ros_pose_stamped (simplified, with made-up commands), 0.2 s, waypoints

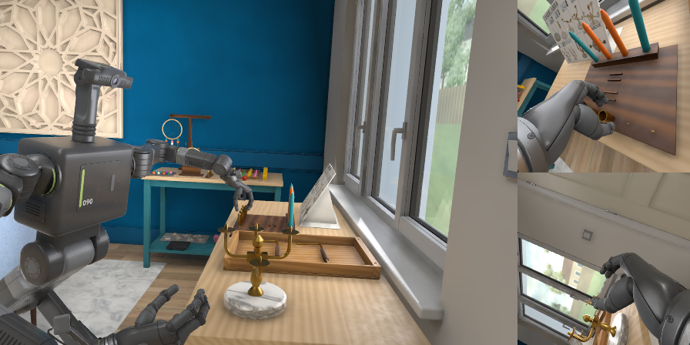R 582 -278 169, 11 90 41, 99 -15 5, 50, tips 15 14 125, 24 79 125, 6 79 125, -10 40 66, -21 39 59. L 279 663 102, 0 0 -100, -53 -85 0, 41, tips 15 -19 124, 23 -74 125, 6 -75 125, -10 -40 66, -22 -39 60. Base. Camera 939 -850 499, -36 92 -14, 93 37 5
right_pose: {position: {x: 0.5824, y: -0.2777, z: 0.1687}, orientation: {x: -0.395, y: -0.369, z: -0.646, w: 0.538}}
right_gripper: {position: 0.0502}
right_thumb: {thumb_x: 0.0148, thumb_y: 0.0140, thumb_z: 0.1246}
right_index: {index_x: 0.0235, index_y: 0.0793, index_z: 0.1252}
right_middle: {middle_x: 0.0060, middle_y: 0.0790, middle_z: 0.1253}
right_ring: {ring_x: -0.0098, ring_y: 0.0402, ring_z: 0.0657}
right_little: {little_x: -0.0213, little_y: 0.0386, little_z: 0.0592}
left_pose: {position: {x: 0.2790, y: 0.6627, z: 0.1015}, orientation: {x: 0.962, y: -0.273, z: 0.000, w: 0.000}}
left_gripper: {position: 0.0410}
left_thumb: {thumb_x: 0.0153, thumb_y: -0.0187, thumb_z: 0.1243}
left_index: {index_x: 0.0232, index_y: -0.0743, index_z: 0.1249}
left_middle: {middle_x: 0.0062, middle_y: -0.0749, middle_z: 0.1248}
left_ring: {ring_x: -0.0099, ring_y: -0.0404, ring_z: 0.0661}
left_little: {little_x: -0.0216, little_y: -0.0387, little_z: 0.0598}
base: {forward: 0.0000, left: 0.0000, turn_left: 0.000}

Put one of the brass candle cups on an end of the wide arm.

right_pose: {position: {x: 0.5834, y: -0.2783, z: 0.1682}, orientation: {x: -0.391, y: -0.369, z: -0.646, w: 0.541}}
right_gripper: {position: 0.0507}
right_thumb: {thumb_x: 0.0148, thumb_y: 0.0141, thumb_z: 0.1246}
right_index: {index_x: 0.0235, index_y: 0.0799, index_z: 0.1261}
right_middle: {middle_x: 0.0070, middle_y: 0.0797, middle_z: 0.1253}
right_ring: {ring_x: -0.0100, ring_y: 0.0401, ring_z: 0.0652}
right_little: {little_x: -0.0210, little_y: 0.0386, little_z: 0.0592}
left_pose: {position: {x: 0.2668, y: 0.6827, z: 0.0933}, orientation: {x: 0.969, y: -0.248, z: 0.001, w: 0.001}}
left_gripper: {position: 0.0408}
left_thumb: {thumb_x: 0.0159, thumb_y: -0.0190, thumb_z: 0.1243}
left_index: {index_x: 0.0232, index_y: -0.0753, index_z: 0.1254}
left_middle: {middle_x: 0.0062, middle_y: -0.0742, middle_z: 0.1247}
left_ring: {ring_x: -0.0099, ring_y: -0.0405, ring_z: 0.0662}
left_little: {little_x: -0.0214, little_y: -0.0386, little_z: 0.0598}
base: {forward: -0.0003, left: 0.0000, turn_left: 0.000}
